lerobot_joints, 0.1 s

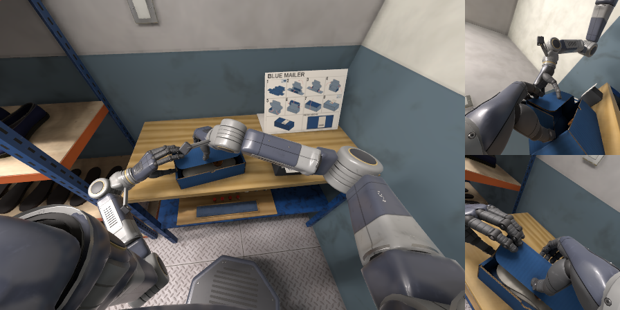R joints 0 75 -79 87 43 -62 54, 468 193 150, 6 23 -97, 77 61 19, 48, tips 16 15 124, 21 78 125, 4 77 125, -12 78 122, -27 79 109. L joints 71 10 -21 89 107 -100 -87, 409 271 130, 61 -67 -42, -17 41 -90, 79, tips 13 -3 125, 21 -95 125, 5 -99 125, -13 -97 121, -27 -92 108. Torso joints 531. Base. Camera 105 14 588, 63 11 -77, 17 -99 0
{"right_j1.pos": 0.2, "right_j2.pos": 75.4, "right_j3.pos": -79.4, "right_j4.pos": 87.5, "right_j5.pos": 43.1, "right_j6.pos": -61.5, "right_j7.pos": 54.0, "right_grip.pos": 49, "right_thumb_x.pos": 15.6, "right_thumb_y.pos": 14.8, "right_thumb_z.pos": 124.3, "right_index_x.pos": 21.1, "right_index_y.pos": 77.8, "right_index_z.pos": 125.3, "right_middle_x.pos": 4.1, "right_middle_y.pos": 76.9, "right_middle_z.pos": 125.1, "right_ring_x.pos": -12.2, "right_ring_y.pos": 77.8, "right_ring_z.pos": 121.8, "right_little_x.pos": -27.2, "right_little_y.pos": 79.5, "right_little_z.pos": 109.1, "left_j1.pos": 70.7, "left_j2.pos": 9.8, "left_j3.pos": -21.1, "left_j4.pos": 89.5, "left_j5.pos": 107.3, "left_j6.pos": -100.4, "left_j7.pos": -86.7, "left_grip.pos": 82, "left_thumb_x.pos": 12.7, "left_thumb_y.pos": -3.2, "left_thumb_z.pos": 125.2, "left_index_x.pos": 21.2, "left_index_y.pos": -95.1, "left_index_z.pos": 125.4, "left_middle_x.pos": 5.4, "left_middle_y.pos": -99.0, "left_middle_z.pos": 125.1, "left_ring_x.pos": -12.9, "left_ring_y.pos": -97.1, "left_ring_z.pos": 121.0, "left_little_x.pos": -27.3, "left_little_y.pos": -92.1, "left_little_z.pos": 108.2, "t1.pos": 531.1, "forward.pos": 0.0, "left.pos": 0.0, "turn_left.pos": 0.0}

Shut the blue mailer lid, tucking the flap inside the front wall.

{"right_j1.pos": -0.6, "right_j2.pos": 74.5, "right_j3.pos": -79.9, "right_j4.pos": 85.4, "right_j5.pos": 43.5, "right_j6.pos": -60.8, "right_j7.pos": 52.9, "right_grip.pos": 36, "right_thumb_x.pos": 14.6, "right_thumb_y.pos": 19.8, "right_thumb_z.pos": 124.3, "right_index_x.pos": 21.1, "right_index_y.pos": 75.8, "right_index_z.pos": 125.3, "right_middle_x.pos": 4.1, "right_middle_y.pos": 76.2, "right_middle_z.pos": 125.7, "right_ring_x.pos": -12.2, "right_ring_y.pos": 71.8, "right_ring_z.pos": 121.8, "right_little_x.pos": -27.2, "right_little_y.pos": 74.5, "right_little_z.pos": 109.1, "left_j1.pos": 70.4, "left_j2.pos": 9.9, "left_j3.pos": -21.1, "left_j4.pos": 89.9, "left_j5.pos": 107.4, "left_j6.pos": -99.5, "left_j7.pos": -85.7, "left_grip.pos": 90, "left_thumb_x.pos": 14.7, "left_thumb_y.pos": 3.3, "left_thumb_z.pos": 124.6, "left_index_x.pos": 21.2, "left_index_y.pos": -98.1, "left_index_z.pos": 125.4, "left_middle_x.pos": 4.4, "left_middle_y.pos": -98.0, "left_middle_z.pos": 125.1, "left_ring_x.pos": -12.9, "left_ring_y.pos": -99.1, "left_ring_z.pos": 122.0, "left_little_x.pos": -28.3, "left_little_y.pos": -99.1, "left_little_z.pos": 105.2, "t1.pos": 530.6, "forward.pos": 0.0, "left.pos": 0.0, "turn_left.pos": 0.0}
